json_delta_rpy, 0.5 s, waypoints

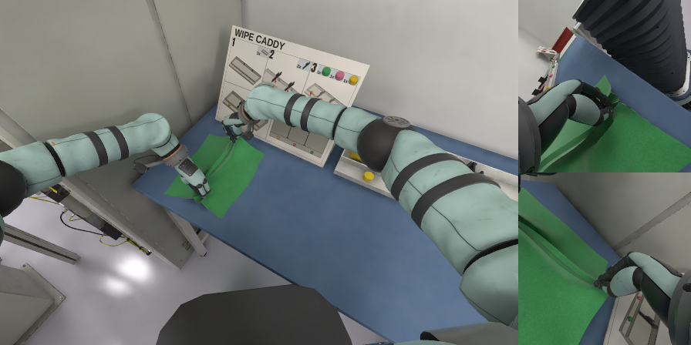R 611 12 53, 0 0 -100, 61 80 0, 0, tips 11 42 101, 18 39 104, 5 50 105. L 456 122 11, 0 -1 -100, 59 81 -1, 0, tips 16 -41 100, 19 -53 104, 5 -44 104. Base. Camera 114 -8 577, 57 -7 -82, -11 -99 1

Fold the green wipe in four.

{"right": {"position": {"x": 0.6, "y": 0.5, "z": -0.3}, "rotation": {"roll": -0.1, "pitch": 0.0, "yaw": 0.0}, "thumb": {"thumb_x": 3.4, "thumb_y": 7.5, "thumb_z": -3.2}, "index": {"index_x": -1.6, "index_y": -6.3, "index_z": -2.7}, "middle": {"middle_x": 0.1, "middle_y": -5.4, "middle_z": -2.3}}, "left": {"position": {"x": 0.2, "y": 1.5, "z": 0.5}, "rotation": {"roll": 0.2, "pitch": -0.1, "yaw": -0.1}, "thumb": {"thumb_x": -1.0, "thumb_y": -3.1, "thumb_z": -1.4}, "index": {"index_x": 0.1, "index_y": 3.0, "index_z": 0.0}, "middle": {"middle_x": -0.3, "middle_y": 4.6, "middle_z": -2.5}}}
